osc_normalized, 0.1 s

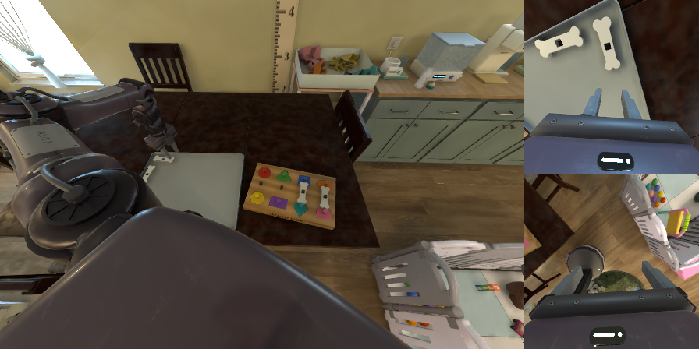R 431 -407 301, 0 0 -100, 0 -100 0, 110. L 316 670 85, 0 -1 -100, 99 12 0, 36. Base. Head 35 55. Camera 114 43 669, 47 33 -82, 57 -82 0

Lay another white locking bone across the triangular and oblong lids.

[0.000, 0.000, 0.000, 0.000, 0.000, 0.000, -1.00, -0.041, 0.123, -0.024, 0.004, 0.005, 0.091, 0.35, 0.000, 0.000, 0.000, 0.000, 0.000]
